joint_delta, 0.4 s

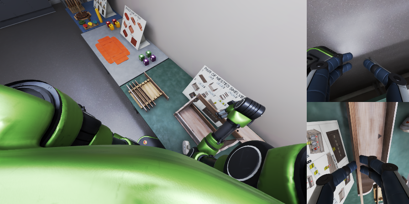R joints 27 -4 138 -4 -99 -162, 390 -363 227, 2 16 -99, -72 69 10, 1, tips 0 -9 144, 12 9 146, -12 9 146. L joints 77 -18 135 29 -80 132, 200 531 162, 1 19 -98, 89 45 10, 22, tips 0 20 145, 12 -19 147, -12 -19 147. Torso joints 678. Base. Camera 91 13 861, 41 9 -91, 21 -98 0

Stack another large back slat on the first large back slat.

R502490494501516500499t500517492i500483492m500484492 L500500500500500500501t500500500i500500500m500500500 B500500500
